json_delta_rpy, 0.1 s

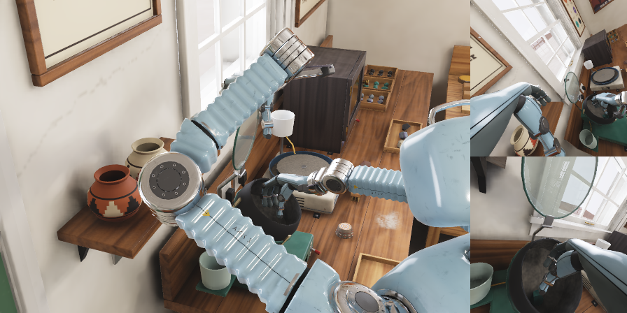R 726 -75 238, -2 35 -94, 99 10 2, 45, tips 16 59 127, 25 120 128, 7 120 127, -11 121 122, -28 124 106. L 532 91 630, 0 0 -100, -100 0 0, 108, tips 16 -23 126, 25 -155 127, 6 -155 127, -11 -156 122, -28 -156 103. Camera -360 528 1091, 80 -36 -49, -41 -91 -1

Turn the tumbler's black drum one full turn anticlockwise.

{"right": {"position": {"x": -8.0, "y": -13.4, "z": 5.3}, "rotation": {"roll": 0.1, "pitch": -0.6, "yaw": -0.1}}, "left": {"position": {"x": 0.0, "y": 0.1, "z": 0.0}}}
